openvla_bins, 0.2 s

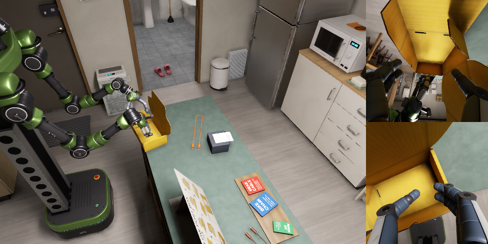R -211 61 1559, 35 63 70, 18 68 -71, 27, tips 0 -23 145, 12 22 146, -12 22 147. L -300 -61 1675, 30 95 1, 90 -29 33, 100, tips 0 59 146, 12 -58 147, -12 -58 147. Base. Camera 2064, -2 -72 -69

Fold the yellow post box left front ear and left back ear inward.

134 124 147 127 113 98 55 128 128 128 128 128 128 128 128 128 118 118 142 124 131 120 201 128 128 128 128 128 128 128 128 128 128 128 128
